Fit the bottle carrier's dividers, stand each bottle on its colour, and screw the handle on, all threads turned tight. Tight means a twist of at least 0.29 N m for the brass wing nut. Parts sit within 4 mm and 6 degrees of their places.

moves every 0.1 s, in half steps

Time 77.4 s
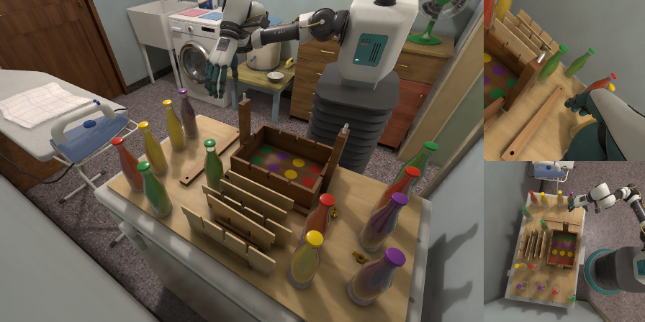C544 R486589429500600500457500410096t515488623i521606624m504606625r487607622l472604602e498582521

R504496498
hold
Ri501500500r500489501l500498501
Ri502500500m501500500r500458494l502476507
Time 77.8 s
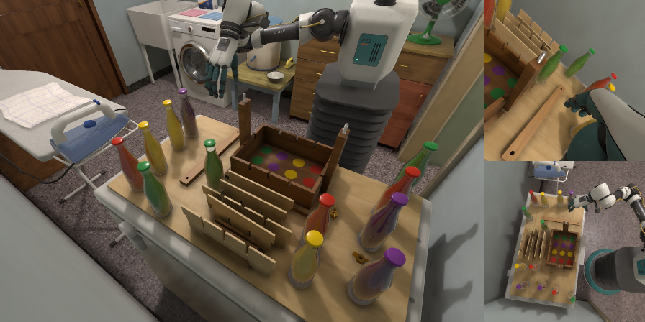C544 R486589429500600500457500410096t515488623i522605624m504606625r487601622l472603603e498582521

Rm502500500r502436467l506446496
Rm502500500r503447447l507438468
Ri501500500r502474452l504460454
Rl502486464
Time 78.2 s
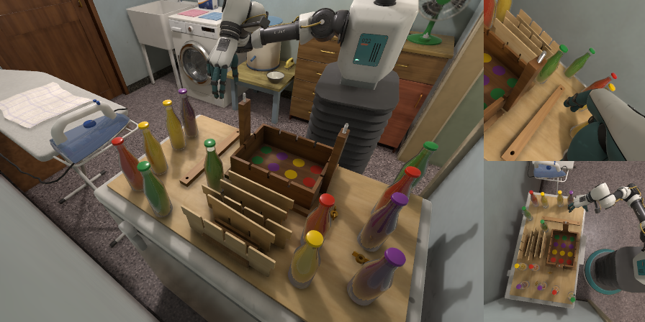C544 R486589429500600500457500410096t515488623i523605624m506606625r490539571l478538570e498582521

Rl501500485
Rt500501500i500499500m500499500r500501497l501500493
R497500493t500512501i500485501m500488500
R488508488503502501500
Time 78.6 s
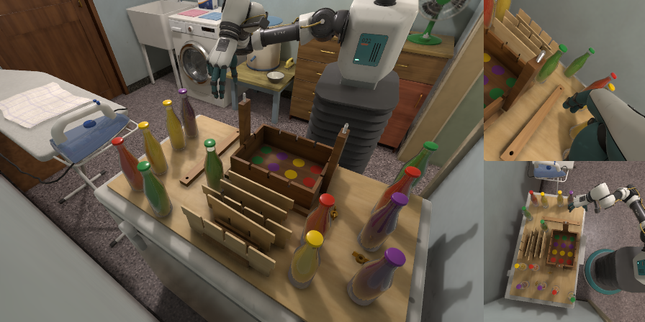C544 R485589429500600500457500410089t515494624i524597626m506600625r490540566l479539560e498584520

R473524475t500514501i500487500m500488500
R457542465t500512500i500489500m500488500
R448554460t500513500i500488500m500488500
R447560463499500503500t500513500i500488500m500488500
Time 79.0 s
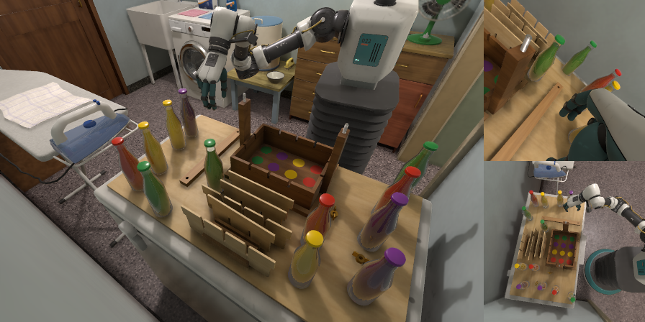C544 R476599422501600501456501410059t515509624i524581625m506585625r490540566l479539559e502601503

R457550469t500512500i500488500m500488500
R472534482500502504500t500510500i500488500m500488500
R486518489t500509500i500488500m500488500
Rt500509500i500493500m500488500
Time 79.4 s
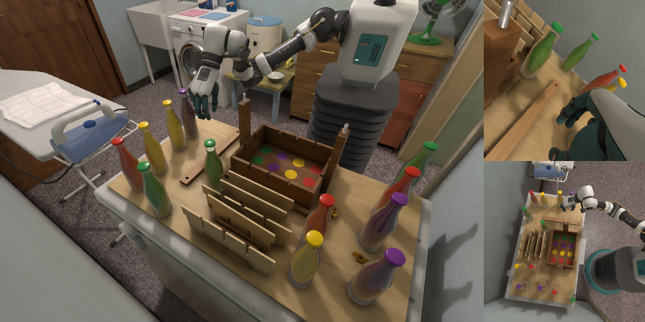C544 R470606418499600501456500410035t515520624i524569625m506572625r490540566l479539559e506608496

Rt500510500i500495500m500495500
Rt500503500i500497500m500494500
Rt500504500
R503496501t500503499i500498499m500497499
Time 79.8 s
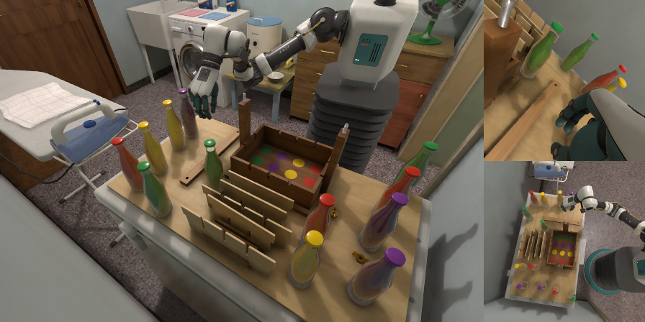C544 R470606418499600501455500410021t515528625i524564625m506564626r490540566l479539559e506608496

Rt501512497i499494498m500495498r500500498l500501498
R503494501t500504499i500498499m500497499r501500500l500501500
R505492502t501508498i500496499m500495499r500500498l500501498
Rt499495501i501503501m500502501r500500501l500500501
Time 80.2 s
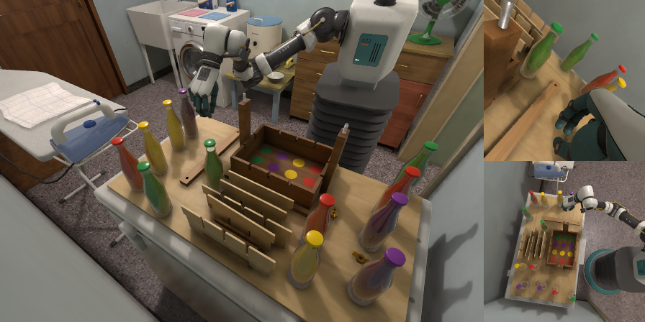C544 R470605418499600501455500410008t516536623i523559624m506559624r490540565l478540558e506608496

hold
Rt499495502
Rt500498501r500500501
hold
R503488501
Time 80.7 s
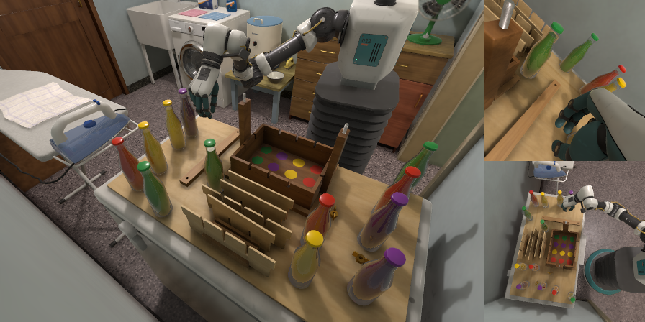C544 R470605419499600501455500410016t515531624i524562625m506562625r490540566l478539559e506608496

R503476501l501500500e502484499
R503464501e505470497
R503452501e510460498
R504448500e508456494
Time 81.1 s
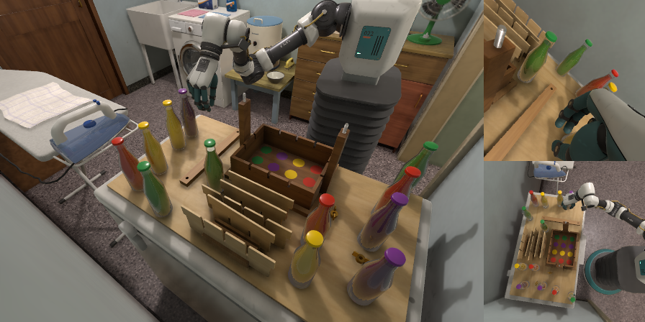C544 R470597419498600500455500410016t515531624i524562625m506562625r490540566l479539559e507603495

R504440500e508452489
R502440499e506452490
R502448499e507454497
R503454501e507456501
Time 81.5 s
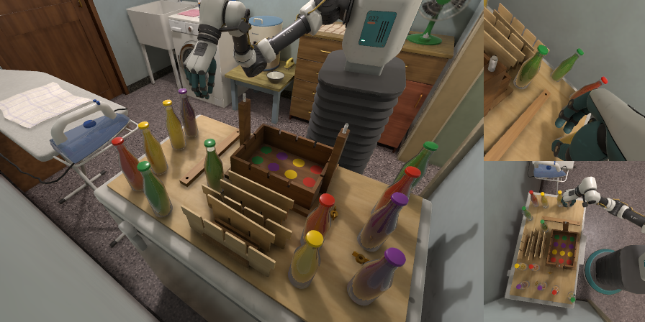C544 R470587418499600501456500410016t515531624i524562625m506562625r490540566l479539559e508593492

R503454501e505456502
R503454501e505456502
R504454500e505456502
R504454500e505456502
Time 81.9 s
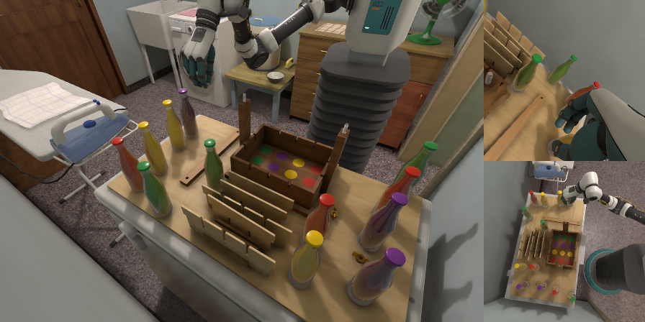C544 R470577419499600501456500410016t515531624i524562625m506562625r490540566l479539559e510584491

R502454499e504456503
R502454499e504456503
R503454501e502456504
R504458500e503458505
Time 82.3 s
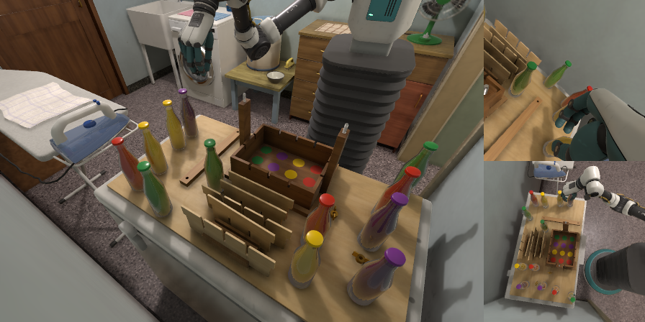C544 R470569419499600501455500411016t515531624i524562625m506562625r490540566l479539559e511575490

R504458500e502456504
R502458499e503456505
R503464501e502460510
R503478501e501474511
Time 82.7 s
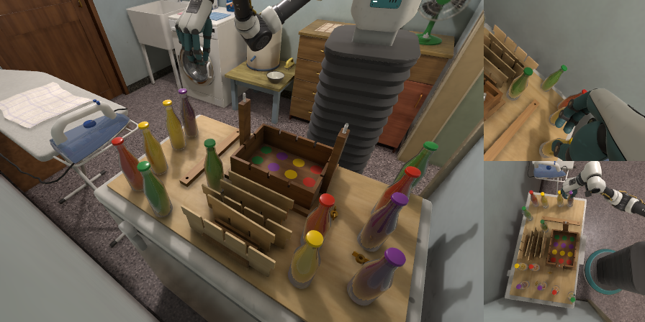C544 R470562418499600501455500410016t515531624i524562625m506562625r490540566l479539559e512567490

Re500488509
hold
hold
hold
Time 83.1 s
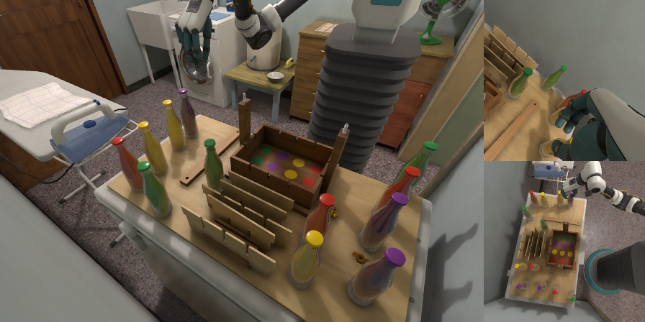C544 R470562418499600501455500410016t515531624i524562625m506562625r490540566l479539559e512566491

hold
hold
B501499505
B505498517
B510497533
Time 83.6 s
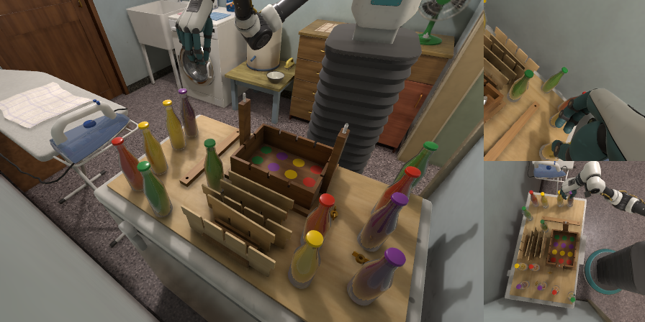C544 R471561416498600500457500410016t515531624i524562625m506562625r490540566l479539559e511566488

B514496548
B517495558
B519494566
B521494570
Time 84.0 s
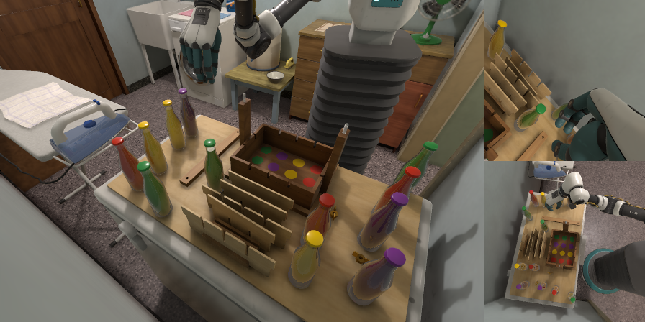C544 R480561386499600500473500404016t515531624i524562625m506562625r490540566l479539559e508566464

B521494572
B520494568
B517494561
B514495551
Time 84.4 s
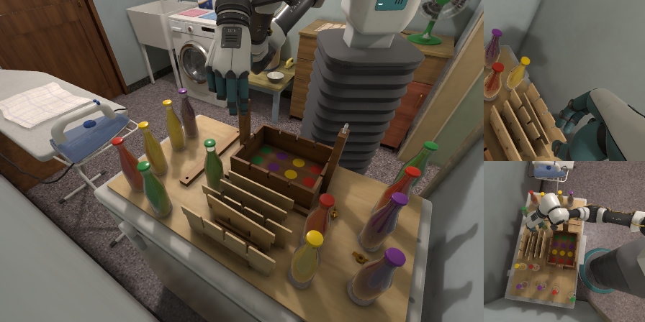C544 R499562352498600500493500400016t515531624i524562625m506562625r490540566l479539559e510566435

B510497537
B507498522
hold
hold
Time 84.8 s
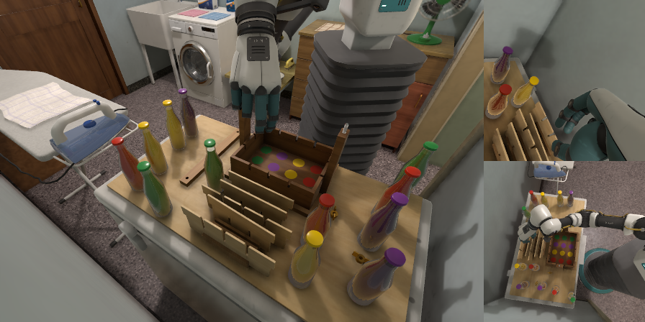C544 R507561341498600500500500400016t515531624i524562625m506562625r490540566l479539559e512566425

hold
hold
hold
hold
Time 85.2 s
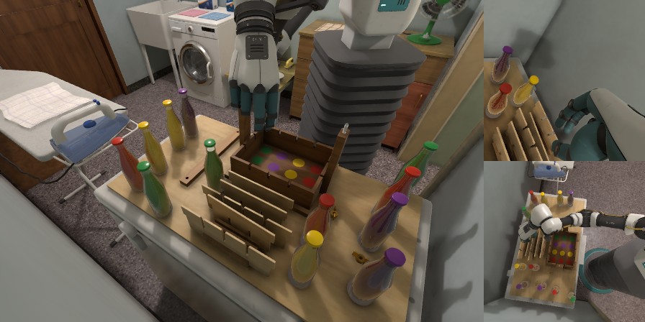C544 R507561342498600500500500400016t515531624i524562625m506562625r490540566l479539559e512566425

hold
hold
hold
R499506503501504502500
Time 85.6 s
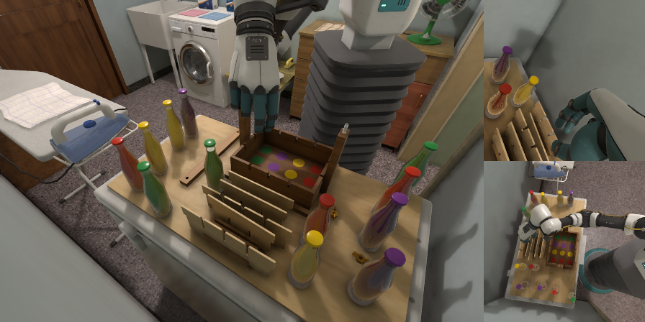C544 R507561341498600500500500400016t515531624i524562625m506562625r490540566l479539559e512566425

R495518503501508502500
R487540500500514504500
R479558499502522508500
R474576497502528508500
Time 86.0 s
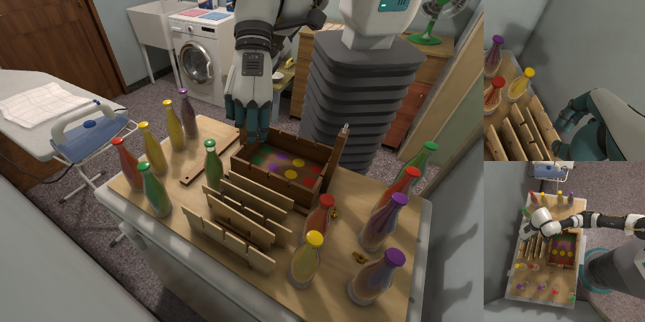C544 R503569341495600501490501400016t515531624i524562625m506562625r490540566l479539559e514570427

R472586491502532508500
R468592488502534510500
R470592488502534510500
R473594489503534512500
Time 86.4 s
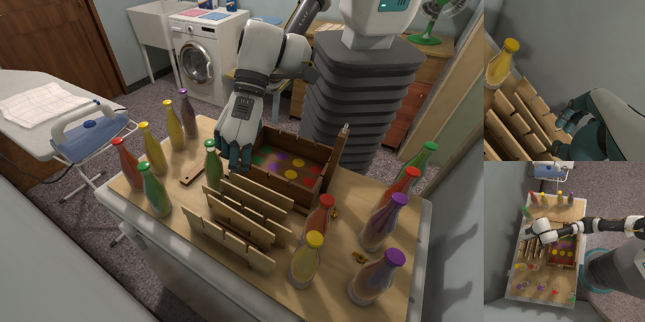C544 R497588339491599505468501405016t515531624i524562625m506562625r490540566l479539559e522578428

R473594490503534512500
R479586492503530512500
R484574494503524512500
R492550497502516508500
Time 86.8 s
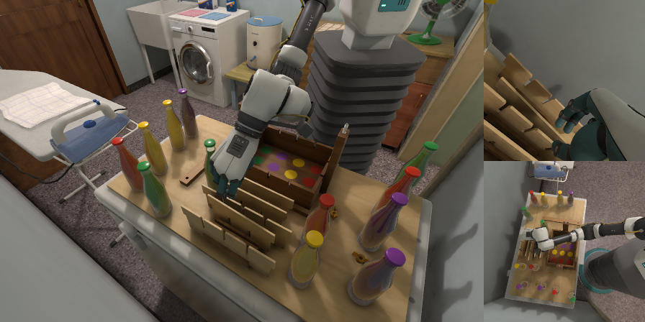C544 R491607337485598510448501414016t515531624i524562625m506562625r490540566l479539559e531583427

R498530501500508504500
R501512502
hold
hold
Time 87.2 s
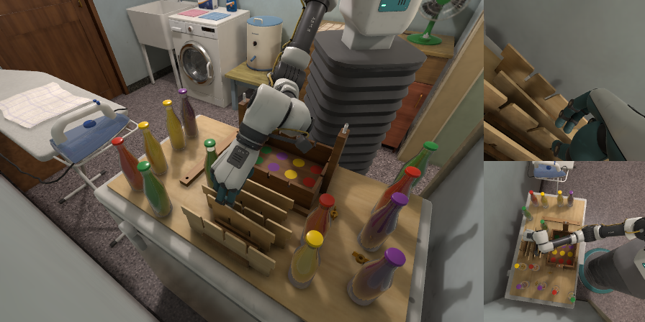C544 R491611337483598511445500416016t515531624i524562625m506562625r490540566l479539559e533584427

hold
R503500505
R503504507500502500500
R504506509
R506506508
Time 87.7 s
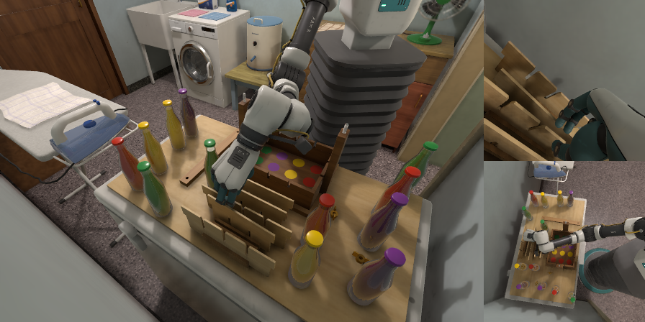C544 R491613338483598511445500417016t515531624i524562625m506562625r490540566l479539559e533585428

R505508506
R504510503
R498508496
R496502491
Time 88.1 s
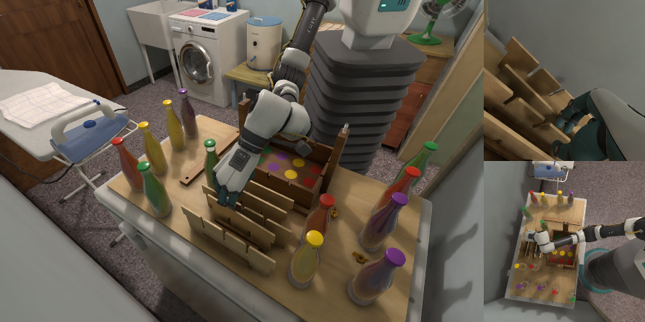C544 R491615338484598511445500417016t515531624i524562625m506562625r490540566l479539559e533585428

R495496489
R495496489
R497496495
hold
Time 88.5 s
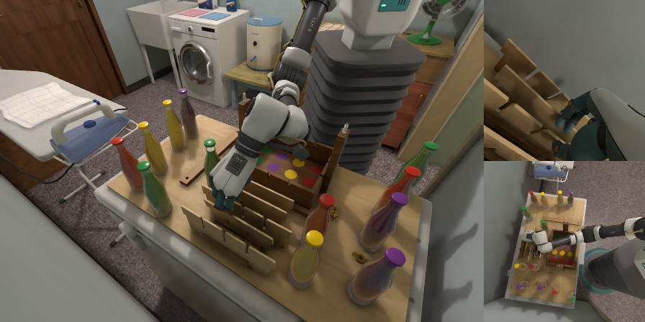C544 R490615336484598511445500417016t515531624i524562625m506562625r490540566l479539559e534584426

hold
hold
R503502505
R506510508
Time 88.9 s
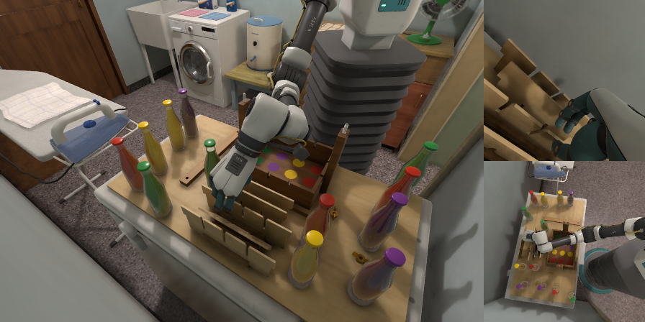C544 R490616336483598511445500417016t515531624i524562625m506562625r490540566l479539559e534584426

R507514510
R507514510
R507514510
R506512508
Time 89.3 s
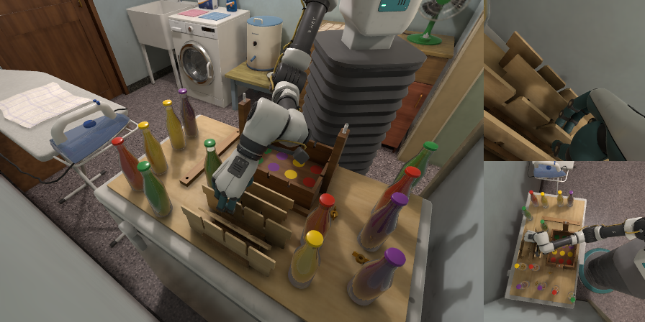C544 R491619337484598511445500417016t515531624i524562625m506562625r490540566l479539559e534586429

R505506506
hold
hold
hold
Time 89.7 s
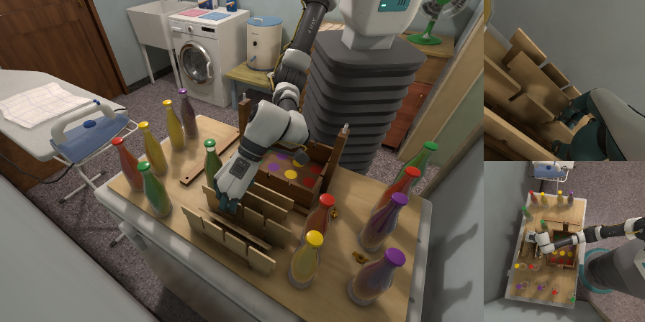C544 R491621338484598511445500417016t515531624i524562625m506562625r490540566l479539559e534586429

R499498498t500505500i500496500m500496500
R497498495
R497498495m500495500
Rt500504500i500496500m500495500
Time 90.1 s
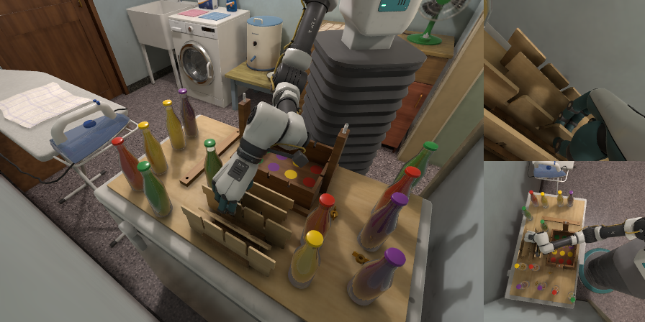C544 R491621337484598511445500417008t515536624i524559625m506558625r490540566l479539559e535585428

Rt500504500i500496500m500495500
Rt500504500i500496500m500495500
Ri500496500m500498500
Rt500499500i500495500m500500499
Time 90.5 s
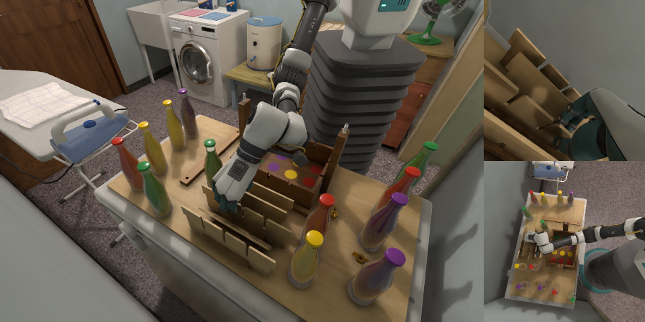C544 R491621337484598511445500417002t515537625i524555626m506555626r490540566l479539559e535585428

Rt500502499i499498500m500498499
Rt502518493i498493497m500491496r500500499l500500499
Rt504535483i496487493m499484492r500500497l500500497
Rt506543474i495481489m498480487
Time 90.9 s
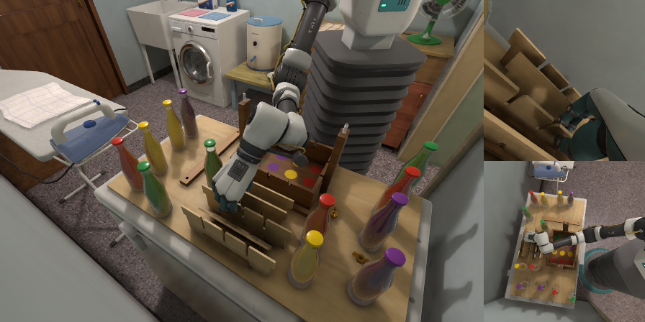C544 R491621337484598511445500417000t515539624i524553625m506553625r490540564l479539558e535585428

Rt506541475r500500497
Rt506540476m498480487r500500497l501501498
Rl501501498
R504488503r500500497l501501498
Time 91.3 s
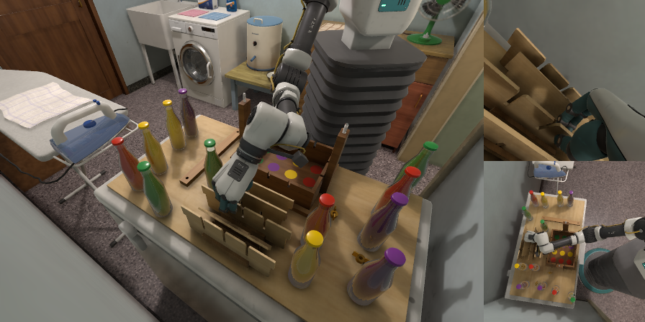C544 R490621337483598511445500417000t515540624i524553625m507553625r490540561l479540555e534585428

R504474503r500500497l500500498
R501452502
R501430502500502500500r500501497l500500498
R505408506498504501500
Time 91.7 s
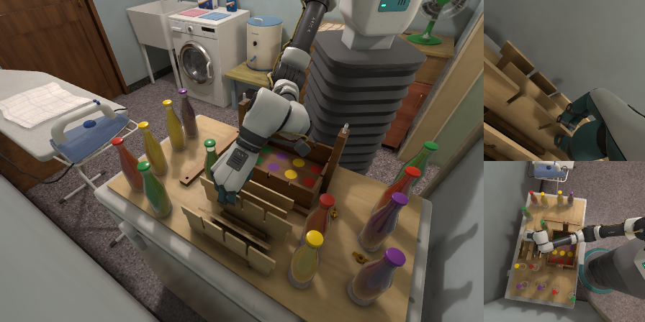C544 R490611337483598511444500417000t515540624i524553625m507553625r490541558l479540553e533584427

R509394514498506501500
R512392525494498501500r499501499l500501499
R519398540492482502500
R540420552494470501500
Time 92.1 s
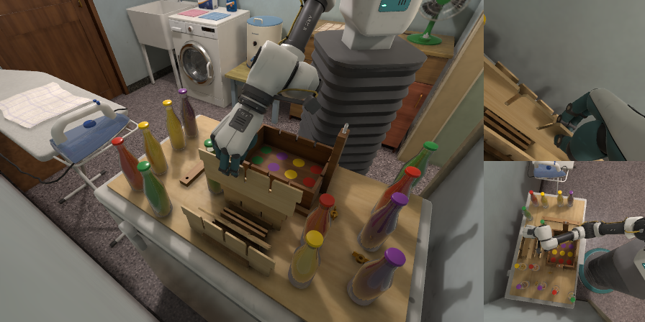C544 R493591342482598505449495414000t515540624i524553625m507553625r490542557l478541552e527582429

R565436558496466500500i495482491r500501499l500501499
R580458566502476499500
R582478576506492499500
R572494588508510498500
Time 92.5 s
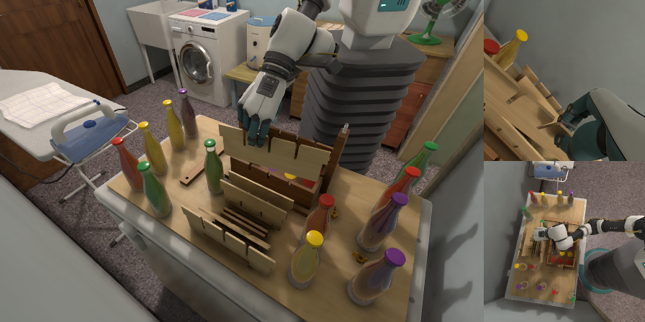C544 R508583356481598504460496409000t515540624i523554625m507553625r490542556l478542551e524585438

R559508598507522497500
R543522597505526497500
R533542584505522497500
R524550560504516500500
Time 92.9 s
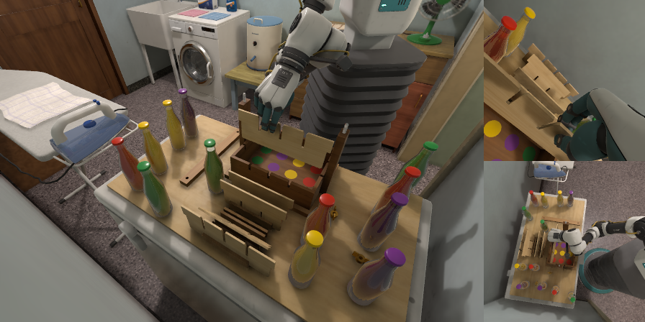C544 R516589375483598510446499416000t515540624i523554625m507553625r490542556l478542551e531593449

R514546531
R506528508502502499500
hold
hold
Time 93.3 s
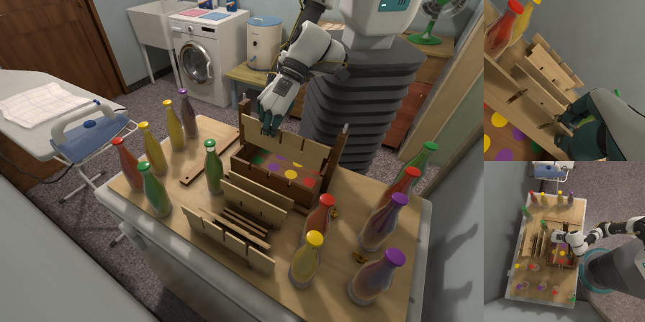C544 R517595377484598511444500417000t515540624i523554625m507553625r490542556l478542551e534596455

hold
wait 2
R504498500t506539477i496481490m498479487r500501500
R504502500498498501500
R506512499493492499500
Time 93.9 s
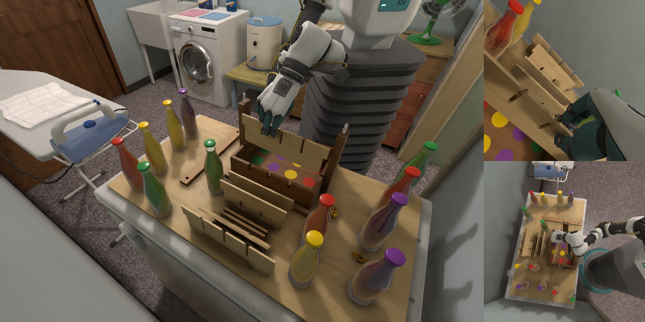C544 R517595377484598511445500417000t515540624i523554625m506553625r490543556l478542551e534596455

R506518499491492500500
R505520502
R503516501
R499508503
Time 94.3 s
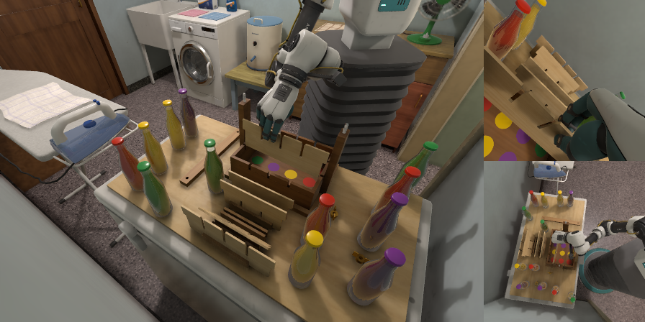C544 R517599377483598506448497415000t515540624i523554625m505552625r490543556l478542551e533596461

R497502504
R501504502501500502500
R504506498
R507506497501500502500
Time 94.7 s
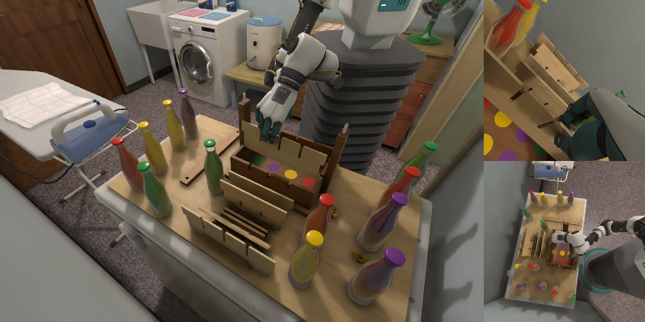C544 R517601377483598507448497415000t515540624i523554625m505552625r490543556l478542551e533597462

R507504497501500502500
hold
hold
Rt505539477
hold
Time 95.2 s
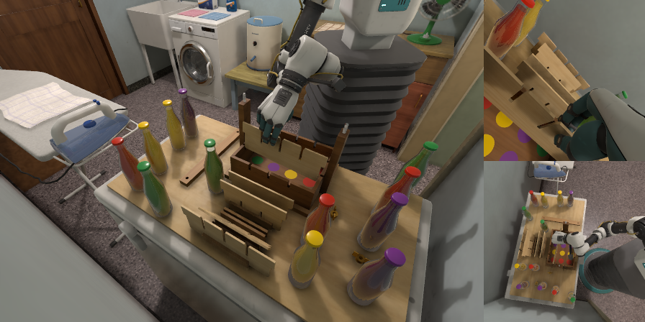C544 R517602377482598507448497415000t515540624i523554625m505552625r490543556l478542551e535597462

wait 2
R504498498
hold
R504498498
hold
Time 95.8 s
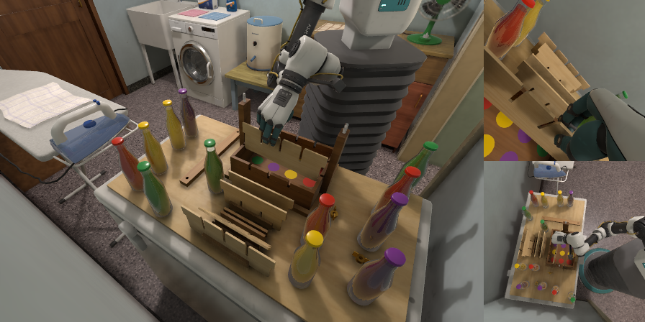C544 R517602377482598507448497415000t515540624i523554625m505552625r490543556l478542551e536597462

hold
hold
R503510501499498498500t504539478
R502522504501496497500
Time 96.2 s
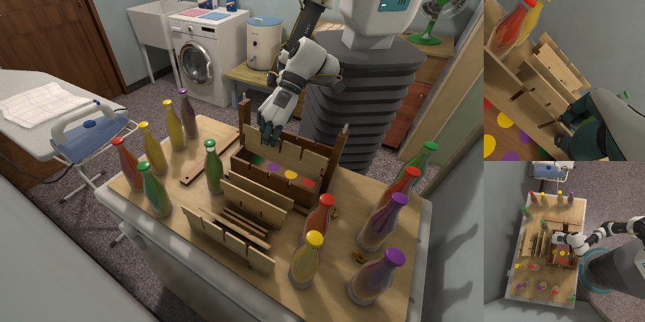C544 R517604377483598507448497414000t515540624i523554625m505553625r490543556l478542551e535597462

R502518504501496497500
R501506502
hold
hold
hold
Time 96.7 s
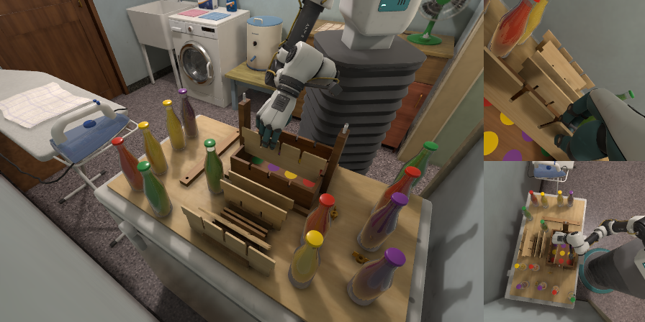C544 R517606377483598507450498414000t515540624i523554625m505553625r490543556l478542551e534597465

R510510506
R512524512
R510532511
R507530506
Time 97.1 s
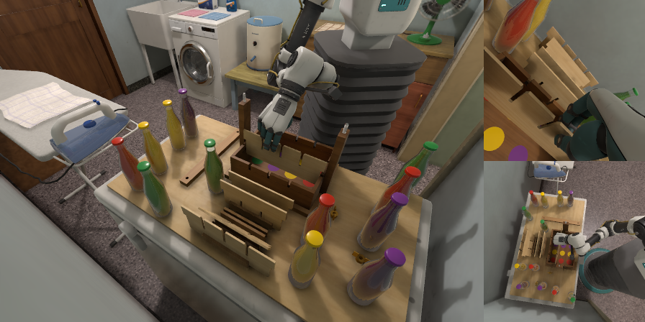C544 R519610379483598507450497414000t515540624i523554625m505553625r490543556l478542551e537598468

R503526501
R502518499
R501510497
R500504496
